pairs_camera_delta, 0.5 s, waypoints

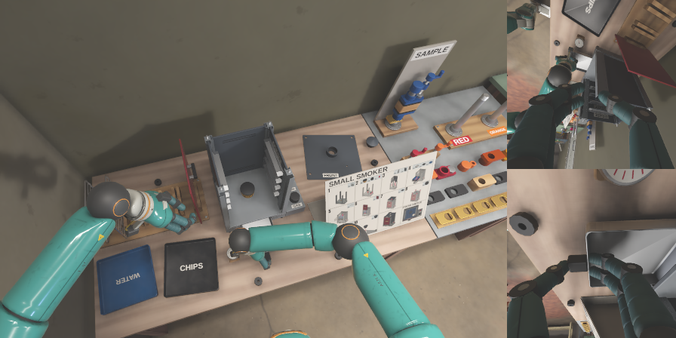R 40 292 1060, 32 37 87, -31 -83 46, 25, tips 0 -40 145, 12 3 144, -12 2 146. L -174 111 751, 37 22 90, -57 -71 41, 20, tips 0 19 145, 12 -18 147, -12 -18 147. Base. Camera 1109, 1 -51 -86

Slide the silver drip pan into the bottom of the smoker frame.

R: position x=-5 y=-14 z=+6 rotation rx=+0.0 ry=-0.2 rz=+0.7 grip=-15 thumb thumb_x=+0 thumb_y=+36 thumb_z=-11 index index_x=+0 index_y=-22 index_z=-14 middle middle_x=+0 middle_y=-26 middle_z=-18 | L: grip=+1 thumb thumb_x=+0 thumb_y=+0 thumb_z=+0 index index_x=+0 index_y=+0 index_z=+0 middle middle_x=+0 middle_y=+0 middle_z=+0 | base forward=+0 left=+0 turn_left=+0.0
